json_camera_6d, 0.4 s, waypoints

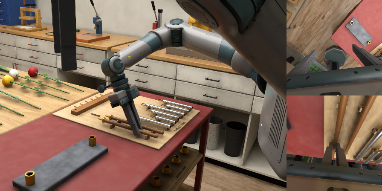R -20 133 1133, 35 93 10, 50 -28 82, 12. L -150 -79 572, -4 94 35, -35 -34 87, 128. Base. Camera 550, 5 -94 -35
{"right": {"position": [-0.020, 0.133, 1.133], "rotation": [-0.790, 0.237, 0.566, 0.503, -0.278, 0.819], "gripper": 0.012}, "left": {"position": [-0.150, -0.079, 0.572], "rotation": [-0.937, 0.083, -0.339, -0.346, -0.345, 0.872], "gripper": 0.128}, "base": [0.000, 0.000, 0.000]}

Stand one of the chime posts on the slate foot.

{"right": {"position": [-0.039, 0.075, 1.086], "rotation": [-0.825, 0.124, 0.551, 0.504, -0.280, 0.817], "gripper": 0.000}, "left": {"position": [-0.150, -0.079, 0.572], "rotation": [-0.937, 0.083, -0.339, -0.346, -0.345, 0.872], "gripper": 0.128}, "base": [0.000, 0.000, 0.000]}
